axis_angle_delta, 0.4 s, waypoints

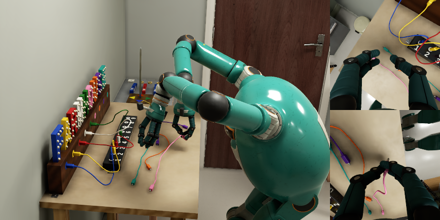R 356 19 923, -4 1 -100, -98 22 4, 0, tips 0 -8 144, 12 -3 142, -12 12 148. L 495 283 1012, 35 32 -88, 52 -85 -10, 22, tips 0 20 145, 12 -19 146, -12 -19 147. Base. Camera 308 1719 1744, 7 -92 -39, -100 -9 3

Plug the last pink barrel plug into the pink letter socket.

right position: 0.3 0.4 0.6; rotation: 0.81 -0.58 0.03 15.0; thumb: 0.0 2.5 -1.5; index: 0.0 -1.2 -0.7; middle: 0.0 -3.3 -1.9
left position: -2.7 3.2 -5.5; rotation: 0.53 0.00 0.85 17.6; gripper: 2.3; thumb: 0.0 -0.1 0.0; index: 0.0 0.0 0.0; middle: 0.0 0.0 0.0
base: 0.0 0.0 0.0
